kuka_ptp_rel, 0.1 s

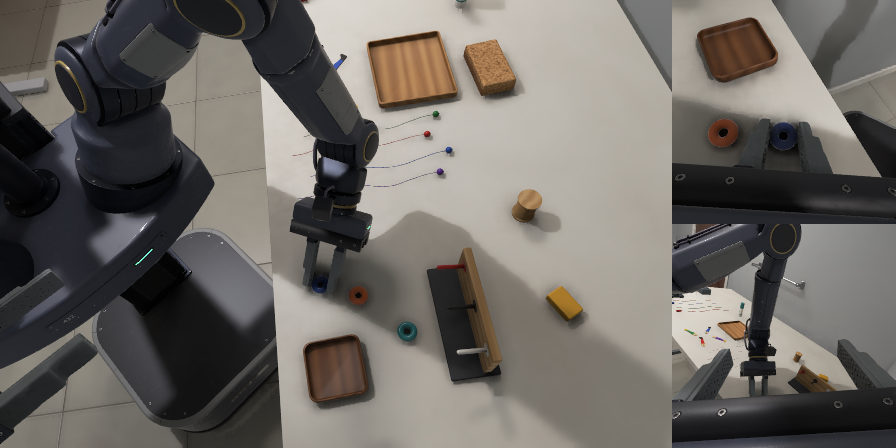R joints -15 17 -14 119 77 74 22, 377 -1 343, 1 100 -7, 91 2 41, 110. L joints 2 47 -42 118 79 59 13, 400 229 17, 29 -65 -70, -91 -41 0, 29. Torso joints 508. Camera 650 107 711, -38 27 -88, 71 70 -10

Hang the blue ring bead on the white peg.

R: PTP_REL {A1 -0.01, A2 -0.05, A3 0.00, A4 0.03, A5 -0.01, A6 0.00, A7 0.01}
L: PTP_REL {A1 -2.86, A2 -2.17, A3 -1.15, A4 0.38, A5 -1.42, A6 -1.94, A7 1.16}
L: GRIP(0.0)
